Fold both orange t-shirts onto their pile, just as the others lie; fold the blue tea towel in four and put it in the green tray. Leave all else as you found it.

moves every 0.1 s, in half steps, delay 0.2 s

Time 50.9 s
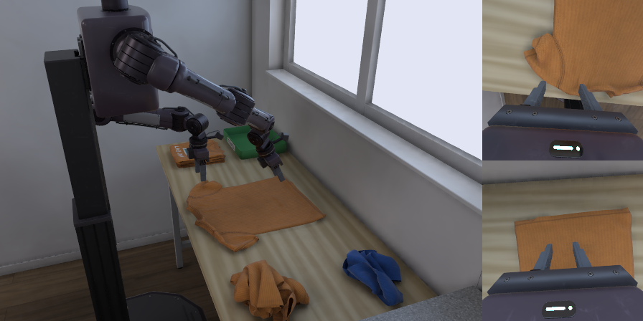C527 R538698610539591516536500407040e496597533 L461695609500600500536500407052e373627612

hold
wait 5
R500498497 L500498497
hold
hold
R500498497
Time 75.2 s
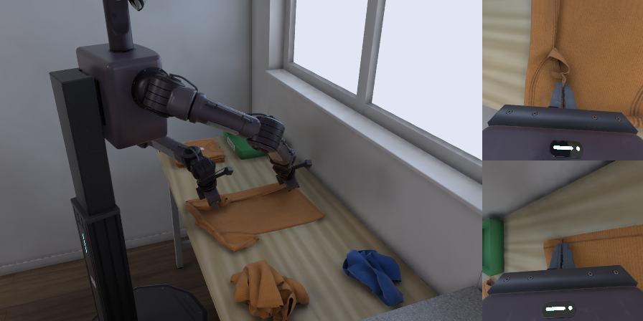C527 R553715624524575561531554422002e517615525 L476715582514592536536529411003e406657627

R496500502501500498500
hold
L497498500
hold
hold
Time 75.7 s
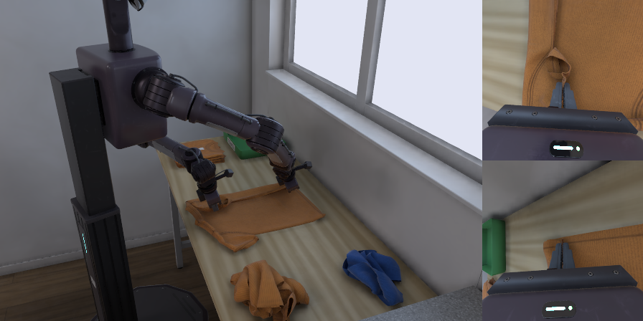C527 R553716624525575562531554422002e517615525 L476715582514592536535529411003e406657627

hold
hold
R497496503
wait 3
R498498493 L498500496
R502498486 L499500492
R503500484 L501500490
R503498484500500500510 L501500490500500500510
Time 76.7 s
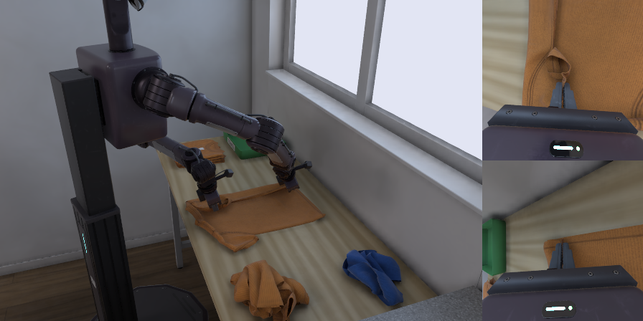C527 R553715623525575562531554422002e517615524 L476715582514592536535529411003e407656626

R501496490500500500507 L501498493500500500506
R500494497500500500513 L500496497498500499512
R497494500 L497494500
R497494500500500500515 L497494500500500500509
R498494499
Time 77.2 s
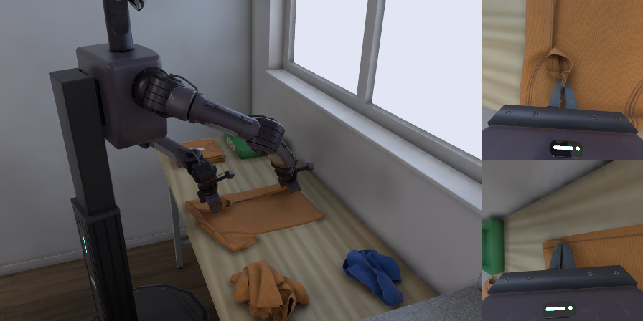C527 R554715620525575562531554422012e517614522 L477715580514592535535529411013e407656626

R500494497500500500505 L498496499500500500517
R500492494497500500500 L498494499496500499500
R499486492494500498500 L498486496488500495500
R500470479488500495500 L495470493481500491500
R502456467484500494500 L494454492477500490500
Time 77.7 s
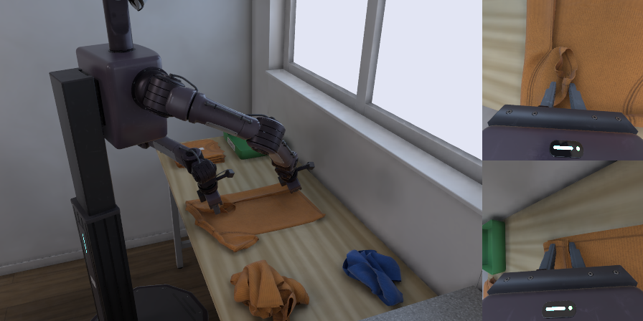C527 R554714620524575561531554422026e518614521 L477714579514593534535528411026e407656625

R504452456478500491500 L493450499480500493500
R502456449472500489500 L491454508484500494500
R501454445471500488500 L488456519487500494500
R501454442470500489500e506458487 L486456525488500495500
R500460449475500492500e505462491 L486464525491500495500
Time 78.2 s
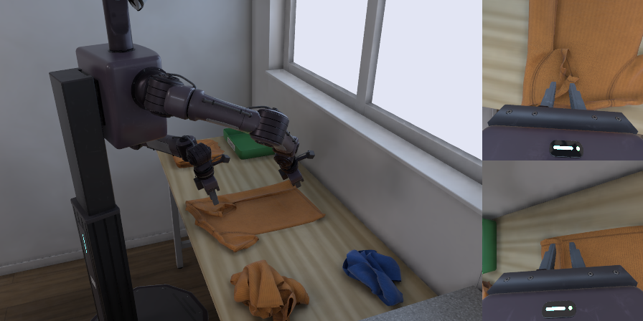C527 R556704610530583548534537414026e520604515 L476703579521596517537509407026e397659628

R497470460483500493500e502476491 L487474521493500496500
R499484477490500496500 L492486512
R499494492
L500500500
hold
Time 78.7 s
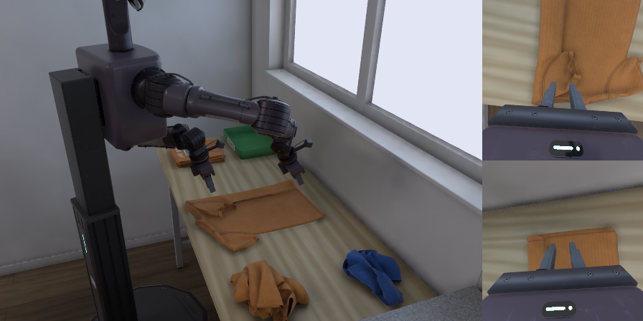C527 R556695598536588531536518409026e520596511 L473695584524597509537500407026e387660629

R496498499498500499503 L499498502500500500503
R485494484494498500500 L505496515500496497500
R472490465490492505509 L516492530498492496505
R457488446483488507500 L527488548500488494500
R445488435479484508507 L535486560498486493503
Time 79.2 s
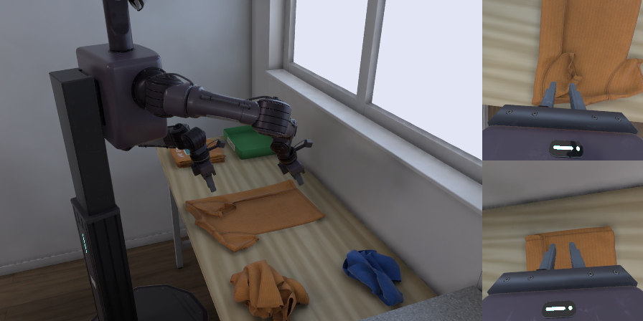C527 R555695596536588530537516408030e520596510 L474695586525596509538499407026e387660629

R438488437476482509500 L540488570497484492500
R434490445476482509506 L541490571497484492504
R431492455476484509500 L541492571499484492500
R430494462478484510500 L541494571499484492500
R430498470481484510500e506490511 L541496571501484493500
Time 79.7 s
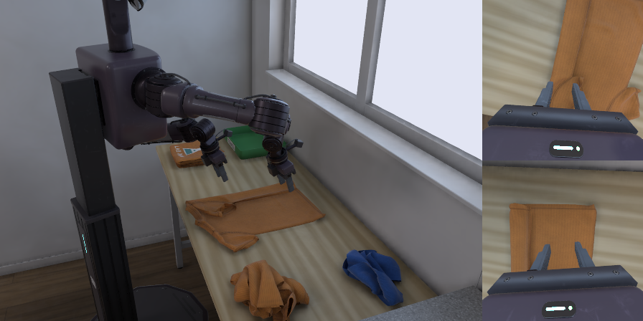C527 R541692581526595518550503413048e518592502 L484692602529595511550495413038e388660631

R426500478486486509500 L544498571504486495500
R424500489491486511500 L544500571507486495500
R420502497494488510500 L544502571508486497500
R417504510495488509500 L544504574508486497500
R415506521495488509500 L544504574507488498500
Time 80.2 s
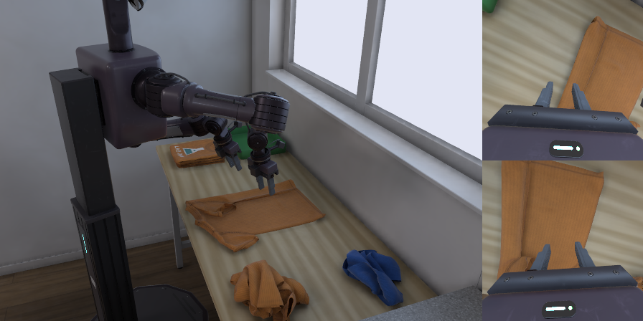C527 R520692573514599506563496422048e519591504 L498692623532593518562494422038e396658636

R413506530494488510500 L544508574507488498500
R410508538494488510500 L546510572508488497500
R408510547495488509500e512516593 L546512572508486497500
R408512553496488510500 L544514571507486495500
R424510547496490507500 L536512559505490497500
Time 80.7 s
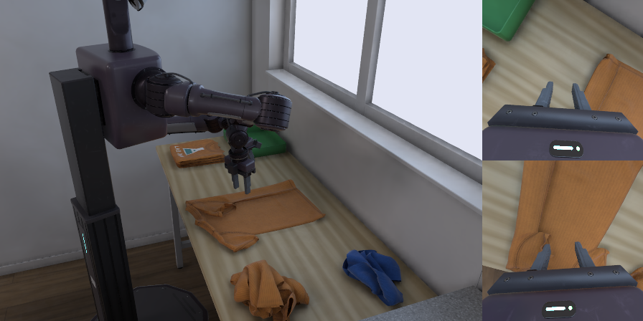C527 R496694581505600502571498430048e522595522 L511695643530591529571499430038e407653642

R443508538498494506500 L524508540504494498500e531478516
R469504520 L510502519
hold
R498498499
hold
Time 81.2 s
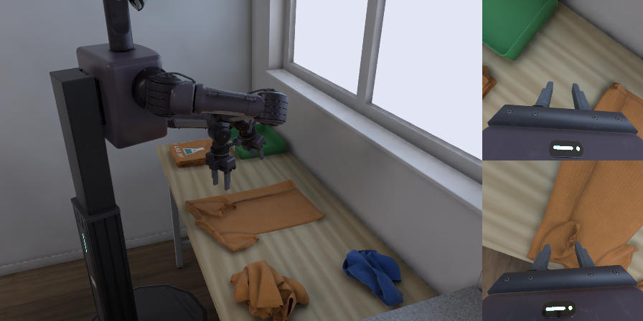C527 R481696591500600500576500434048e522599536 L519697655529589534576500435038e412649646

hold
L499500502
R499500502
L498498499
R498500499
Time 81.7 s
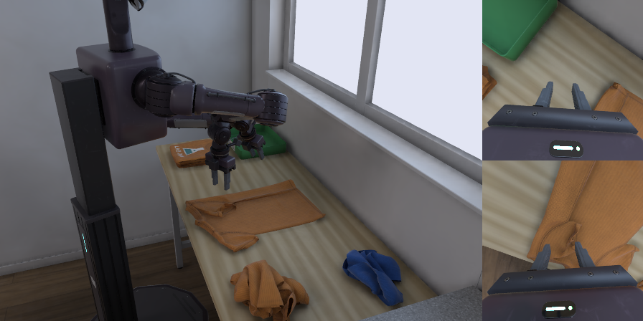C527 R482696591500600500576500434048e522599536 L519697655529589534576500435038e413649646

hold
hold
hold
B500499496
B500495486
B501491471
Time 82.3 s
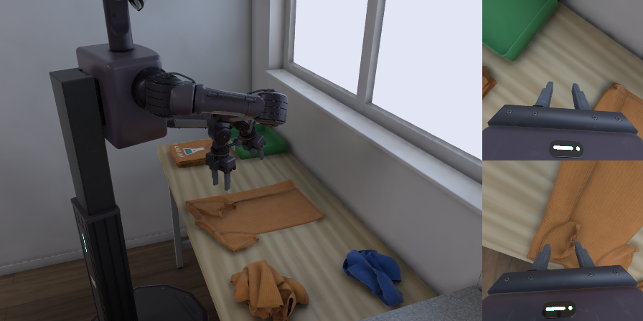C527 R482696590500600500575500434048e521599535 L519697655530589534576500435038e413649646

B501486457
B501482445
B501479436
B501478430
B500477429
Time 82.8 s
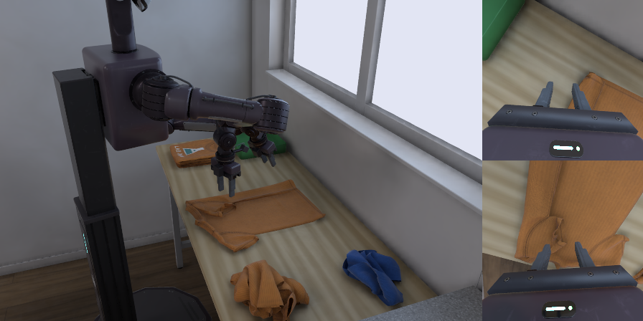C527 R488696576500600500567500426048e521599516 L533698635534589530567500426038e426649639

B500478431
B500480437
B501483445
B501486457
B501491471
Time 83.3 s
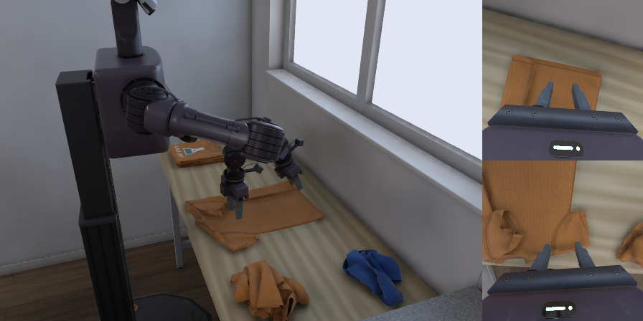C527 R495696539500600500543500410048e509599471 L555697584541589520544500410038e455649616

B500496486
hold
hold
hold
hold
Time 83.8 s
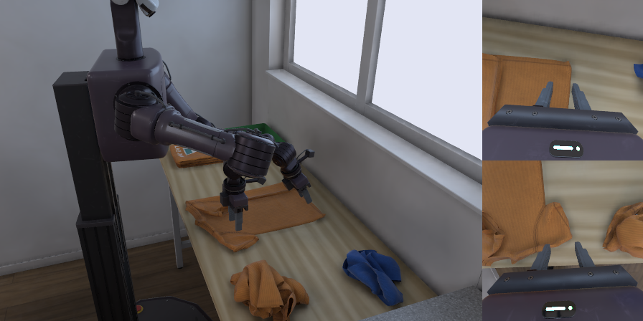C527 R495696530500600500536500407048e505599464 L558697570542589517537500407038e460649612

hold
hold
hold
hold
R500510500 L511510502
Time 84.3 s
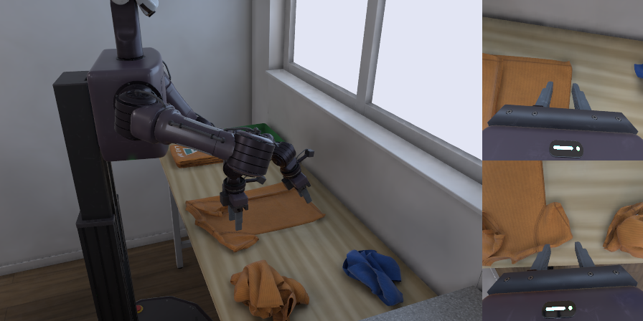C527 R496696530500600500537500407048e505599463 L559697570542589517537500407038e460649611

R504524495 L527522500
R505536491 L541532499
R505544491 L545538497
R504544495 L538540499
R503540497 L524538500498502499500
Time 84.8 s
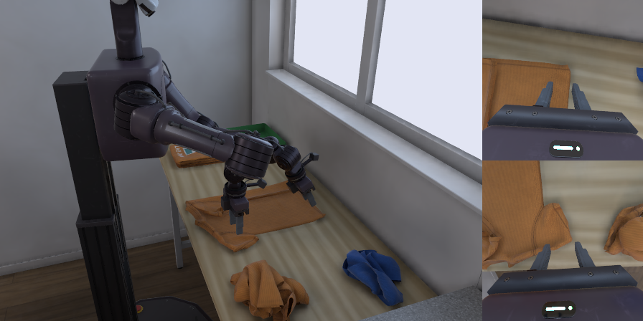C527 R497703529500600500536500407048e504603463 L566703570542589517537500407038e466645607

R501534498 L514534502
R500530500 L510530501
R499522502 L506522500
R500514500 L502516501
R499506502
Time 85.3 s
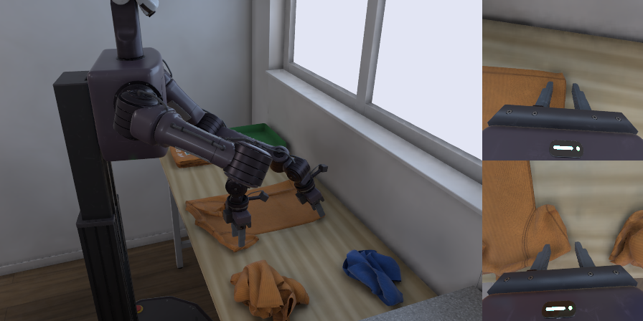C527 R498713528500600500536500407048e504607464 L572714570542589516536500407038e471641601

R499502502
hold
hold
hold
hold
R496498502
